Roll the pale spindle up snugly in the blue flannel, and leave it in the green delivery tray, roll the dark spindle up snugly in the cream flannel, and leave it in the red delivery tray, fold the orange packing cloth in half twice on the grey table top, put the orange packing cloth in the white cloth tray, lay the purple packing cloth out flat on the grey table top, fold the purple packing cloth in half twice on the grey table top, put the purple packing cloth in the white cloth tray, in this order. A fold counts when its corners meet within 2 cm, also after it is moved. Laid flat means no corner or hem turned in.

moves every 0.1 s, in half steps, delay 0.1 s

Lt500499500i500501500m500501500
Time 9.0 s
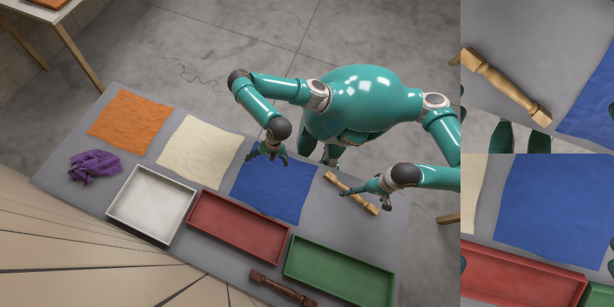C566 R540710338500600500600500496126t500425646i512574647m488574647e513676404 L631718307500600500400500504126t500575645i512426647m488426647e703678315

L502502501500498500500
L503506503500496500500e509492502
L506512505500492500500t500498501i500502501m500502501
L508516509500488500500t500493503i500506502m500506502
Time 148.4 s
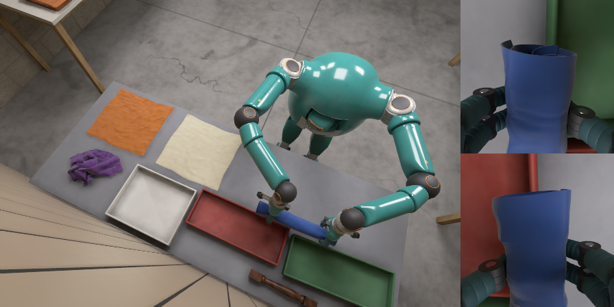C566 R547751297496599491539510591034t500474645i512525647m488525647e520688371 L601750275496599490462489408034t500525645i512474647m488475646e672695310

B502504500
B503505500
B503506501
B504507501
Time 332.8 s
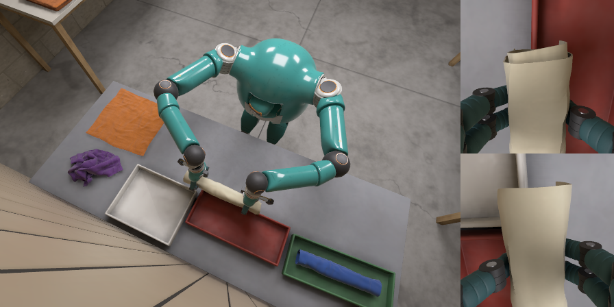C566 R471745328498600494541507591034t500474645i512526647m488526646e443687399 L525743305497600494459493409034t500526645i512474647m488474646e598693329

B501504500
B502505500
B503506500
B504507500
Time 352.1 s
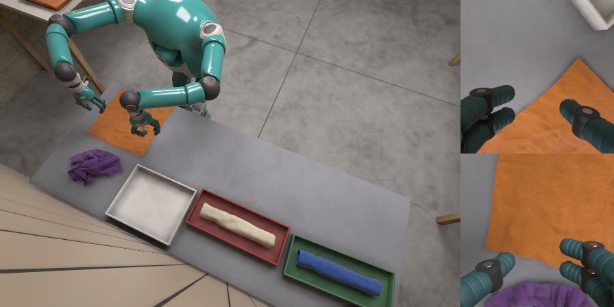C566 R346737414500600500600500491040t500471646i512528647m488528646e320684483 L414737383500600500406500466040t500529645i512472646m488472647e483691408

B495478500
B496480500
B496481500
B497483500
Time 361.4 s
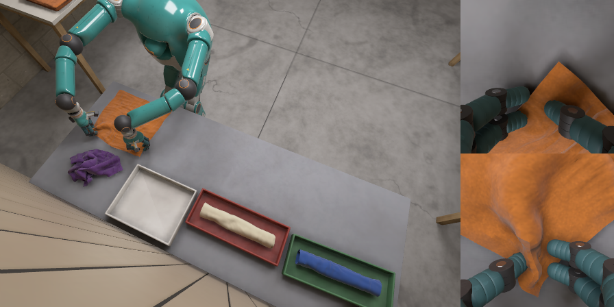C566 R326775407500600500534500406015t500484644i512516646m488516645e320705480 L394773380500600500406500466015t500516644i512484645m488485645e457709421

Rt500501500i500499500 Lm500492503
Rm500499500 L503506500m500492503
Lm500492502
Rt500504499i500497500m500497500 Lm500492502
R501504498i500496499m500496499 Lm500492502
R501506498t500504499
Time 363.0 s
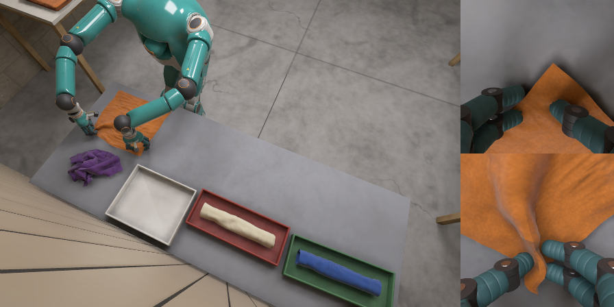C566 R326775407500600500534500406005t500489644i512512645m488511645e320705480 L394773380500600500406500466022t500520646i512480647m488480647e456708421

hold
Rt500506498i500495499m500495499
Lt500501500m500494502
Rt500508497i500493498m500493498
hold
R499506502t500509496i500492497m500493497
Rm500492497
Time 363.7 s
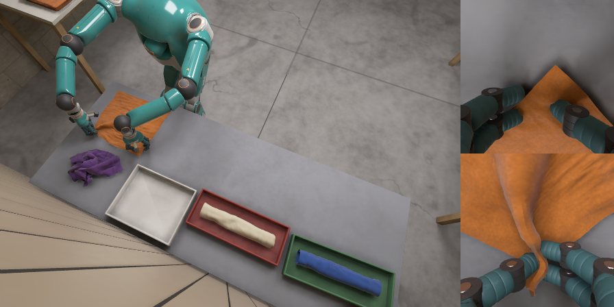C566 R326775407500600500535500406000t500494643i512508644m488508644e320705480 L394773380500600500406500466023t500520646i512480647m488480647e456708421

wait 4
R500508500
hold
R499506502 Lm500495502
hold
hold
L502504501
L502500501
L503496500
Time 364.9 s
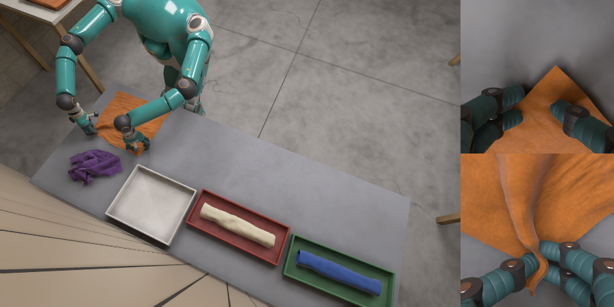C566 R326775407500600500535500406000t500494643i512508644m488508644e320705480 L394773380500600500406500466023t500521646i512480647m488480647e456708421

L501492498t500501500i500499500m500494501
L498492499498500499500m500497500
L497494500498500496500t500503500i500496500m500499499
L497496500t500503500m500501499
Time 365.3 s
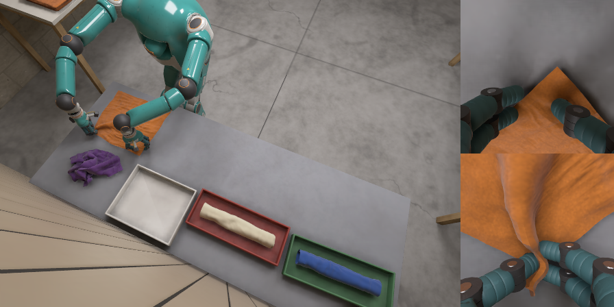C566 R326775407500600500535500406000t500494643i512508644m488508644e320705480 L395771380500600500406500465027t500521646i512480647m488475648e457708421

L496498499500500497500t500504500i500497500m500501499
L494500501498500496500t500504500i500496500m500498499
L493500502498500496500
L492500501498500496500t500504500i500496500m500496500
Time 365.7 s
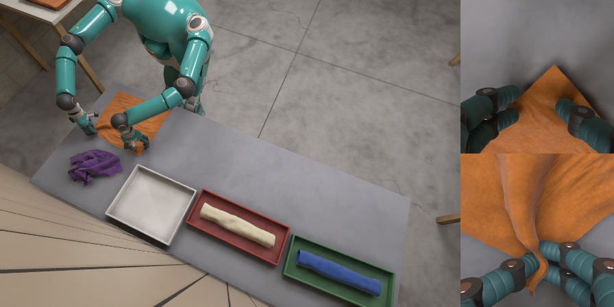C566 R326775407500600500535500406000t500494643i512508644m488508644e320705480 L394770380503600499406502465032t500525646i512476647m488476647e455707421

L493500499500500497500m500497500
L494500501500500497500t500503500i500497500
L494500501
Lm500499500
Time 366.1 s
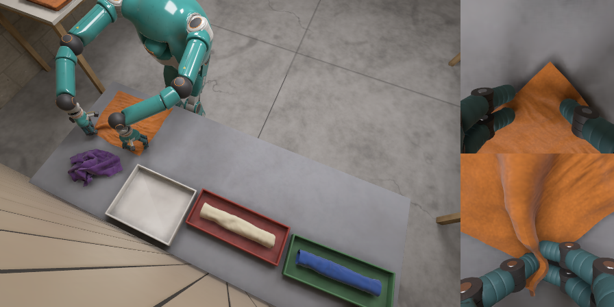C566 R326775407500600500535500406000t500494643i512508644m488508644e320705480 L392770381505600498406504465041t500530646i512472647m488472647e452707422

hold
hold
L498502499
L496504499
L493506502500498500500
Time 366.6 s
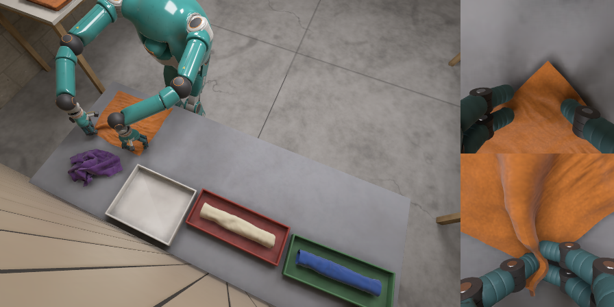C566 R326775407500600500535500406000t500494643i512508644m488508644e320705480 L392770380505600498406505465042t500530646i512471647m488471647e451707422

L493506502
L494506501500498500500
L494504501
L494504501500498500500
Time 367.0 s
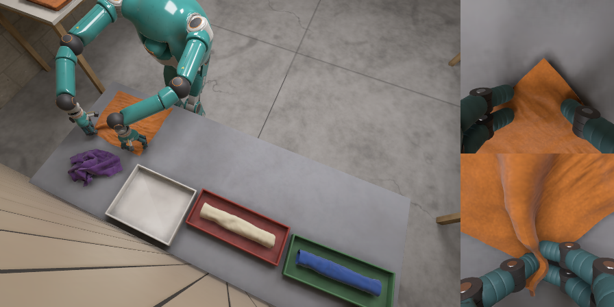C566 R326775407500600500535500406000t500494643i512508644m488508644e320705480 L391771381505600498407504464042t500530646i512471647m488471647e450707422

L494504501
hold
hold
L498500499
hold
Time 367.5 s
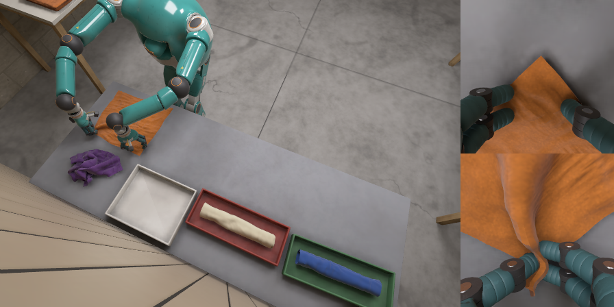C566 R326775407500600500535500406000t500494643i512508644m488508644e320705480 L390772381505600498407504463042t500530646i512471647m488471647e449708422

hold
L500502500
L500504500
L500506500
L500508500
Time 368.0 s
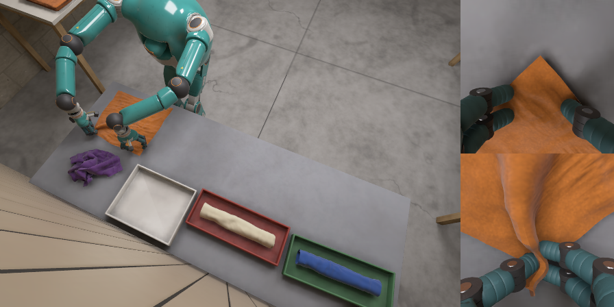C566 R326775407500600500535500406000t500494643i512508644m488508644e320705480 L390772381505600498407504463042t500530646i512471647m488471647e449708422

L500508500
L501510498
hold
L503508500
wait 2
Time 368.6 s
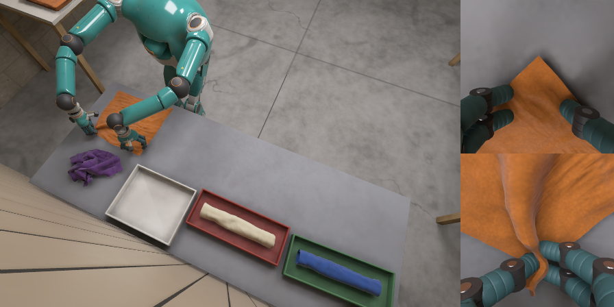C566 R326775407500600500535500406000t500494643i512508644m488508644e320705480 L390773381505600498407503463041t500529645i512471647m488471647e449708422

Lt500502501
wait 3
Lt500500501i500501500m500501500
L500508500
Lt500498500i500503499m500502500
L500508500t500494499i500506499m500505499
Lt500498499i500503499m500502499
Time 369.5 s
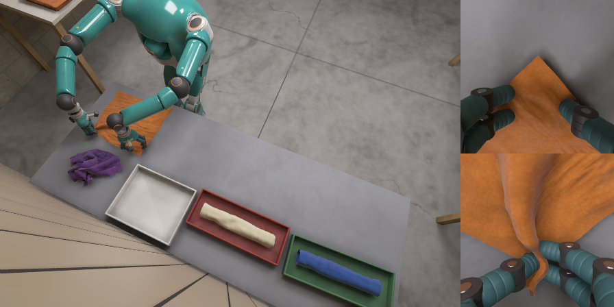C566 R326775407500600500535500406000t500494643i512508644m488508644e320705480 L389773381504600498407503463038t500528645i512473647m488473647e449708422

L501508498t500493499i500505499m500505499
L501506498t500499500i500501500m500501500
L501506498t500495499i500504499m500504499
Lt500500501i500501500m500501500
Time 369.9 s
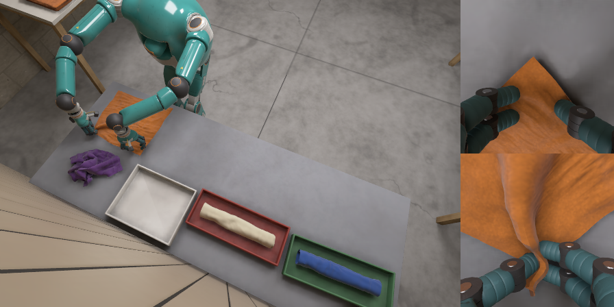C566 R326775407500600500535500406000t500494643i512508644m488508644e320705480 L389773381505600498407504463030t500524644i512477646m488476646e448708423

L503508500t500495499i500504499m500504499
Lt500501501i500499501m500499501
L503508500t500496499i500503500m500503500
L501508498t500501501i500499501m500499501
Lt500495499i500504499m500504499
Lt500501501i500501500m500500501
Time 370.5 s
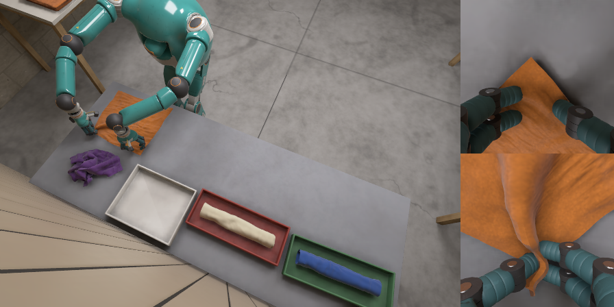C566 R326775407500600500535500406000t500494643i512508644m488508644e320705480 L389773381505600498407503463026t500522644i512480646m488479646e448708423

L503510500t500496499i500504499m500504499
Lt500492498i500506498m500506498
L503508500m500506498
L503508500t500491498i500506499m500506499
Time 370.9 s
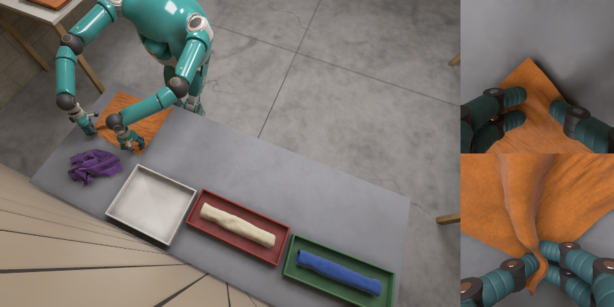C566 R326775407500600500535500406000t500494643i512508644m488508644e320705480 L388773381504600498407503463017t500518643i512484645m488484645e448708423

Lt500494499
Lt500505502i500495502m500495502
L504508498t500505503m500494502
Lt500503502i500497501m500498501
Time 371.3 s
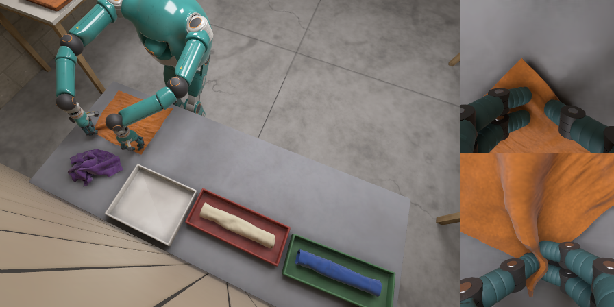C566 R326775407500600500535500406000t500494643i512508644m488508644e320705480 L388773381505600498407504463013t500516643i512486645m488485645e447708423

L501510498t500498500i500503500m500503500
Lt500494498i500508498m500507498
Lt500493498m500507498
L504508498t500492498i500507498m500507498
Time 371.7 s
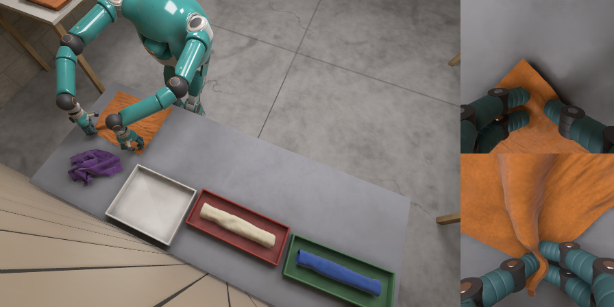C566 R326775407500600500535500406000t500494643i512508644m488508644e320705480 L388773381504600498407503463009t500514643i512488645m488488645e447708423

L504506498
L504508498t500493498i500504499m500504499
Rt500509495 Lt500497499m500502500
L501506498t500499501i500500501m500500501
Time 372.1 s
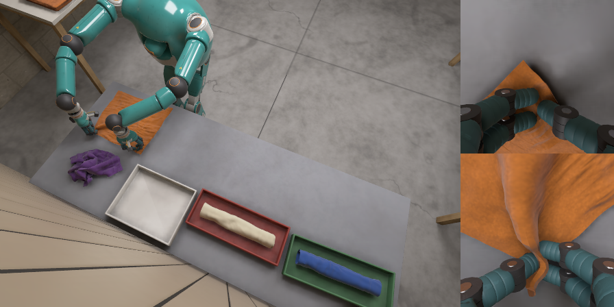C566 R326775407500600500535500406000t500494643i512508644m488508644e320705480 L388774381505600498407504463000t500508642i512494643m488493643e447708423

L501508498t500502502i500498502m500498502
Rt500509496 Lt500503502i500497502
Lm500498502
Lt500503502m500497502
Lt500504502i500496502m500496502
L501508498i500497502
Ri500492497 Lt500501501i500500501m500499501
L500510497t500497499i500503499m500503500
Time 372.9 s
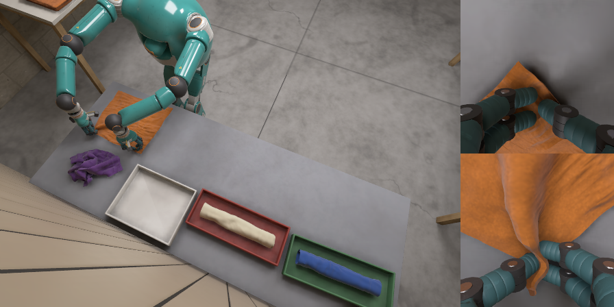C566 R326775407500600500535500406000t500495642i512508644m488508644e320705480 L388773380505600498407504463000t500509643i512492645m488492644e446708423

L500508497t500493498i500506498m500505499
Lt500490496i500508497m500508497
Lt500490496i500507497
L501508498t500491496i500506498m500506498
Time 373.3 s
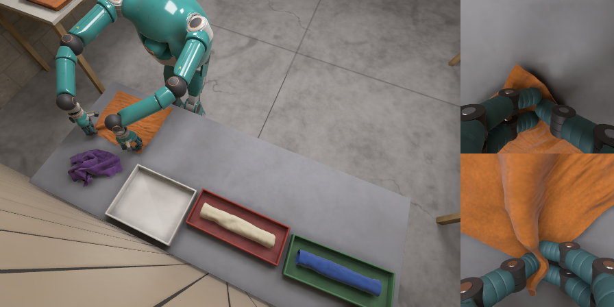C566 R326775407500600500535500406000t500494643i512508644m488508644e320705480 L388773380505600498407504463000t500506642i512496644m488495644e446708423

L501506498m500505498
L501508498i500505498
Lt500493497i500505498m500504499
hold
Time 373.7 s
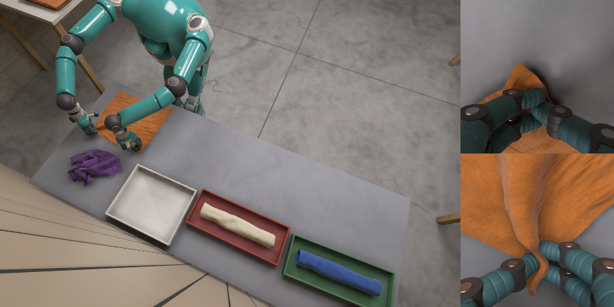C566 R326775407500600500535500406000t500494643i512508644m488508644e320705480 L387774380505600498407504463000t500504642i512499643m488498643e445709424

Lm500505499
Lt500492496i500505498
L503510500m500505498
hold
hold
L501508498
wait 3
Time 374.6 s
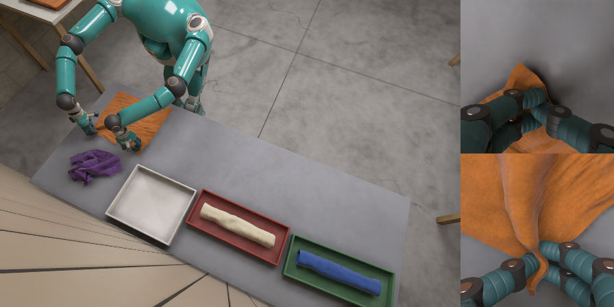C566 R326775407500600500535500406000t500494643i512508644m488508644e320705480 L387774380505600498407504463000t500503642i512499643m488499643e445709424

L501502498
L503500500
L503496500m500505498
Rm500492497 L501490498t500493497
L498490499t500496499i500502499m500502500
L500494500t500505502i500494502m500494502
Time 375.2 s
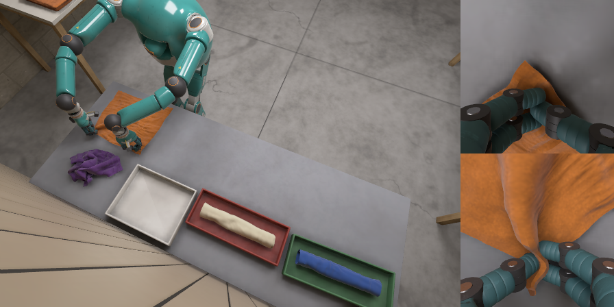C566 R326775407500600500535500406000t500494643i512507644m488508644e320705480 L388773380505600498407505463000t500503642i512499644m488499643e446708423

L500496500t500510504i500490503m500490503
Lt500510503
L500500500502500501500t500510502i500490501m500490501
L502500501t500505500i500495500m500495500
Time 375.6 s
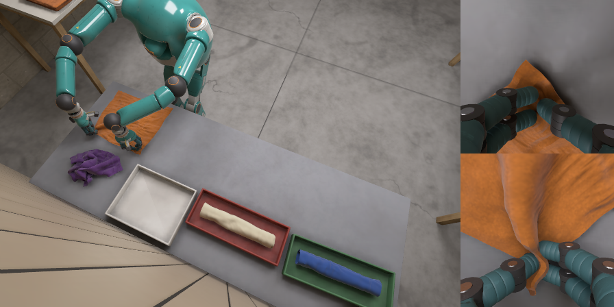C566 R326775407500600500535500406000t500494643i512507644m488508644e320705480 L388771380505600498407504463002t500510645i512491646m488491646e446707423

Lt500506500i500493500m500493500
L503500500
L503500503t500506500i500494500m500494500
L503500503
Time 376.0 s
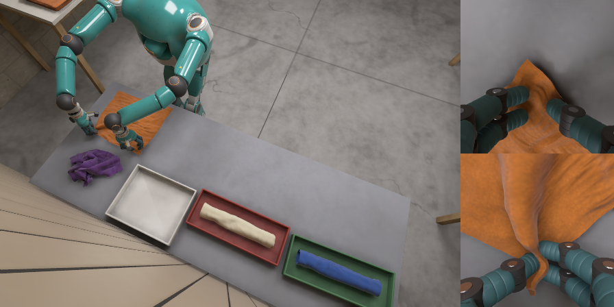C566 R326775407500600500535500406000t500494643i512507644m488508644e320705480 L388771380505600499407504463017t500518645i512484646m488484646e447707423

L503500503500500503500t500505500i500494500m500495500
L504502501t500504500m500495500
L506502502t500505500i500494500m500494500
L504500501t500504500
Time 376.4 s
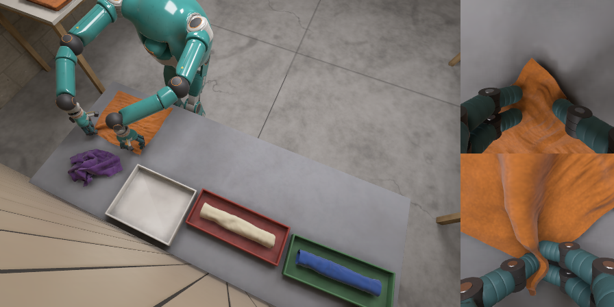C566 R326775407500600500535500406000t500494643i512507644m488508644e320705480 L389771381504600499407503463028t500523645i512478646m488478646e449707422

L504500501t500505500i500495500m500496500
L503500503t500504500i500496500m500496500
L503500503
hold
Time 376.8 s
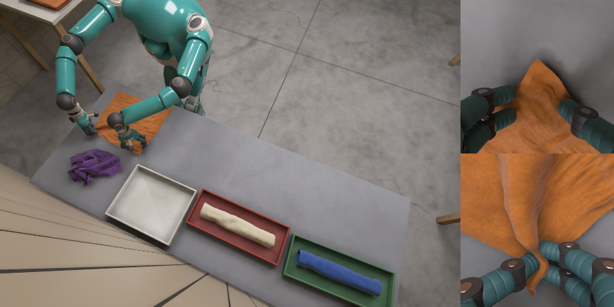C566 R326775407500600500535500406000t500494643i512507644m488508644e320705480 L390771381504600499407503463039t500529645i512472646m488473646e451707422

hold
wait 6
L500502500502498501500
L500504503
L500506503
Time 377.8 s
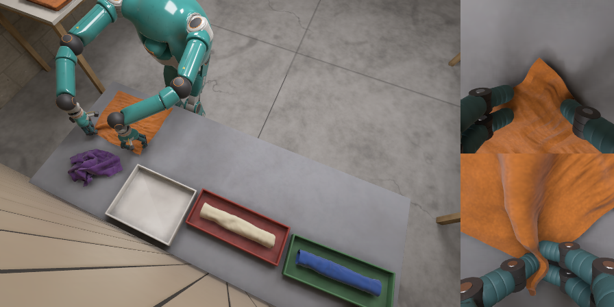C566 R326775407500600500535500406000t500494643i512507644m488508644e320705480 L390771382503600499407503463042t500530645i512471646m488471646e451707422

hold
L499504502
L497504503
L499504504499500502500
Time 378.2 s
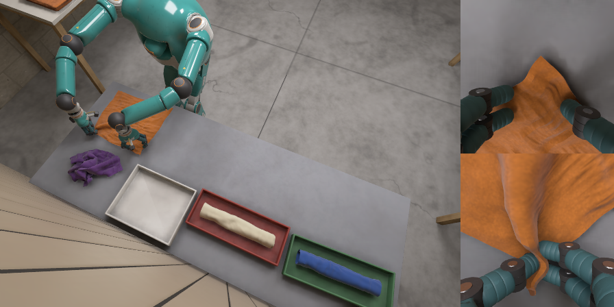C566 R326775407500600500535500406000t500494643i512507644m488508644e320705480 L390772382503600500407503463042t500530645i512471646m488471646e452708422

L499504504
hold
hold
L498502499
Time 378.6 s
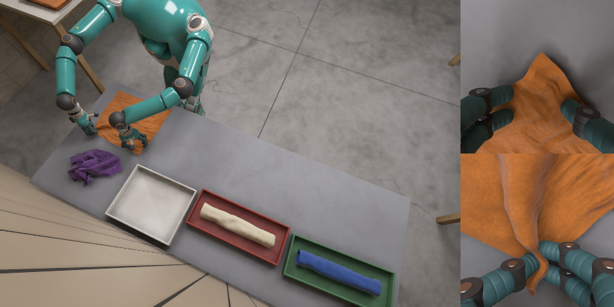C566 R326775407500600500535500406000t500494643i512507644m488508644e320705480 L390772383502600499407502462042t500530645i512471646m488471646e453708422

hold
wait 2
L500504500
L500508500
L500510500
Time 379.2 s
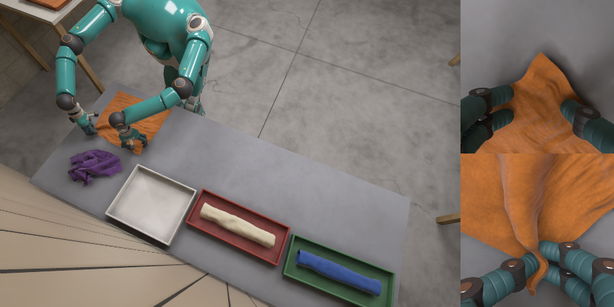C566 R326775407500600500535500406000t500494643i512507644m488508644e320705480 L390772383502600499407502462042t500530645i512471646m488471646e452708422

L500510500
L500512500
hold
Lt500501501
Lm500501501
L500510500
Lt500502501
hold
L500510500
hold
Lt500502501
hold
Lm500501500
Lt500503501
hold
Lt500500501
Lt500501500i500501500m500502500
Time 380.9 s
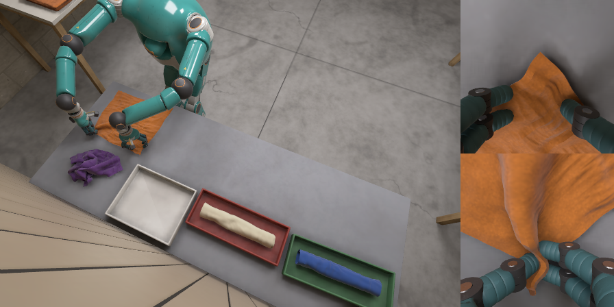C566 R326775407500600500535500406000t500494643i512507644m488508644e320705480 L390773383502600499407501463041t500529646i512471646m488471647e453708422

L500510500502500501500t500499500i500502500m500503500
Lt500496499i500503500m500504499
Lt500491498i500505499m500506499
L500510500t500489497i500507498m500507498
Lt500491498m500507499
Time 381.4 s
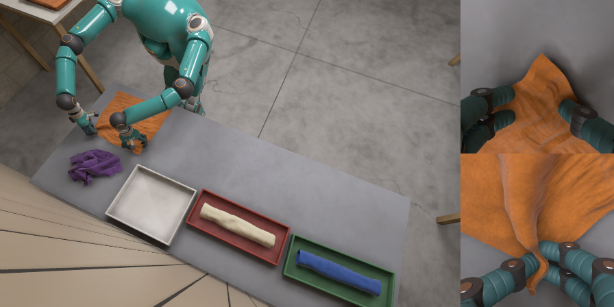C566 R326775407500600500535500406000t500494643i512507644m488508644e320705480 L390773383501600499407500463035t500526645i512473646m488474646e453709422

Li500504500
L501508498t500498501i500501501m500502501
L501510498t500500501m500500501
Lt500501501
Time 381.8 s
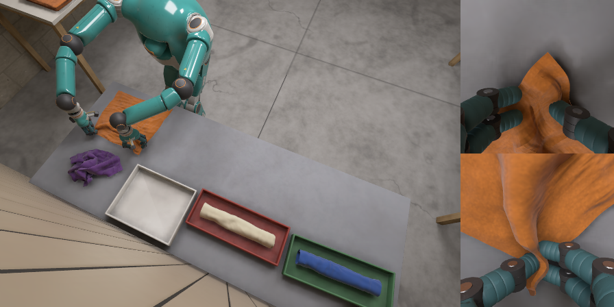C566 R326775407500600500535500406000t500494643i512508644m488508644e320705480 L390773383501600499407500463023t500519644i512478645m488480645e453709422

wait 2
Lt500503501i500499501m500499501
Lt500504501m500498501
Lt500505501i500498501m500497501
Lt500505501
Lm500496501
Lt500505502i500497502m500496502
Lt500505502m500496502
Lt500505502m500495502
L503512500t500503501i500498501m500498501
Lt500497500i500502500m500502500
L503512500t500493498i500505499m500505499
